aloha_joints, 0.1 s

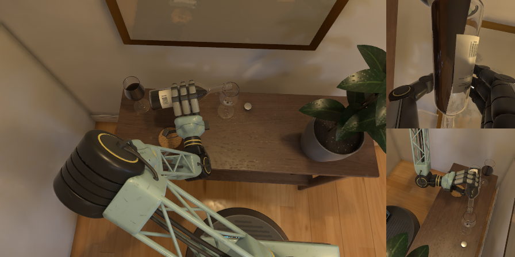R joints -64 63 -25 132 38 -86 18, 652 310 981, 98 19 0, -3 11 99, 63, tips 0 -41 175, 30 45 178, 0 45 178, -30 45 178. Torso joints 575. Camera 207 236 1858, 33 4 -94, 6 -100 -2
[-1.119, 1.102, -0.434, 2.300, 0.664, -1.497, 0.320, 0.41, 0.000, -0.041, 0.175, 0.030, 0.045, 0.178, 0.000, 0.045, 0.178, -0.030, 0.045, 0.178, 0.575]

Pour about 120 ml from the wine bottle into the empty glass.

[-1.109, 1.091, -0.418, 2.299, 0.665, -1.502, 0.356, 0.32, 0.000, -0.012, 0.168, 0.030, 0.029, 0.175, 0.000, 0.029, 0.175, -0.030, 0.028, 0.175, 0.575]
